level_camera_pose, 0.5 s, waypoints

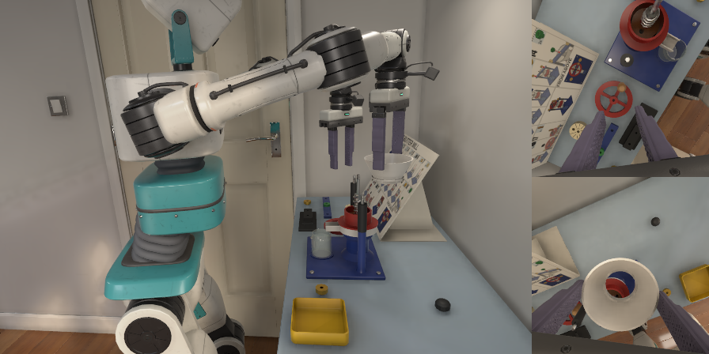R 282 203 819, 0 100 0, -62 0 -78, 111. L 217 264 1047, 0 100 1, -87 1 -49, 47. Base. Camera 495, -2 27 96, 100 6 0
R570551455500600500438500422111 L554566512500600501413501451047 B500500500

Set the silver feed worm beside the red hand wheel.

R577560448500600500401500514101 L556555483500600500431500428047
